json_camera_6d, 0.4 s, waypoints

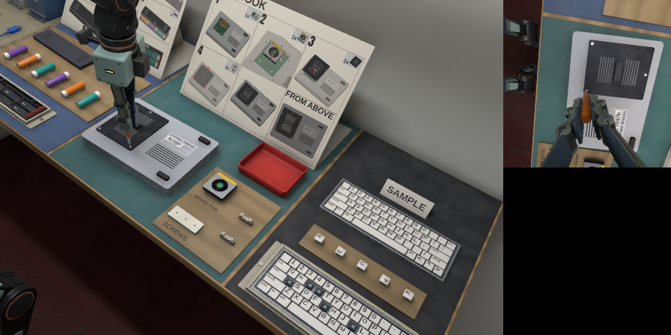R -259 -100 922, -11 68 73, 21 -70 68, 11. Base. Camera 739, 9 -68 -73
{"arm": {"position": [-0.259, -0.100, 0.922], "rotation": [-0.971, -0.230, 0.064, 0.211, -0.699, 0.684], "gripper": 0.011}, "base": [0.000, 0.000, 0.000]}

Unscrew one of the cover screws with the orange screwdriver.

{"arm": {"position": [-0.260, -0.102, 0.924], "rotation": [-0.799, 0.368, -0.476, -0.592, -0.623, 0.511], "gripper": 0.006}, "base": [0.000, 0.000, 0.000]}
